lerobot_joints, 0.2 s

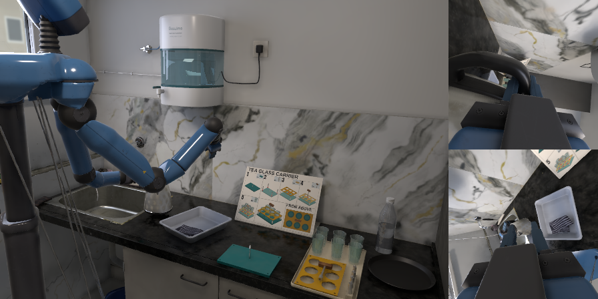R joints -5 37 94 42 -101 22, 651 -12 424, 27 69 -67, 17 -72 -67, 34. L joints 46 9 67 96 -67 -14, 563 420 191, 94 -34 -1, 1 1 100, 23. Torso joints 816. Base. Camera -45 -1391 810, 47 85 -23, 87 -48 2
{"right_j1.pos": -5.4, "right_j2.pos": 37.0, "right_j3.pos": 94.4, "right_j4.pos": 42.4, "right_j5.pos": -100.8, "right_j6.pos": 22.1, "right_grip.pos": 36, "left_j1.pos": 45.9, "left_j2.pos": 8.7, "left_j3.pos": 67.4, "left_j4.pos": 95.7, "left_j5.pos": -66.6, "left_j6.pos": -14.2, "left_grip.pos": 25, "t1.pos": 816.0, "forward.pos": 0.0, "left.pos": 0.0, "turn_left.pos": 0.0}

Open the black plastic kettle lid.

{"right_j1.pos": -4.6, "right_j2.pos": 37.0, "right_j3.pos": 101.0, "right_j4.pos": 44.0, "right_j5.pos": -106.0, "right_j6.pos": 26.3, "right_grip.pos": 36, "left_j1.pos": 44.0, "left_j2.pos": 4.8, "left_j3.pos": 77.8, "left_j4.pos": 94.3, "left_j5.pos": -60.4, "left_j6.pos": -6.2, "left_grip.pos": 0, "t1.pos": 816.2, "forward.pos": -0.2, "left.pos": 0.0, "turn_left.pos": 0.0}
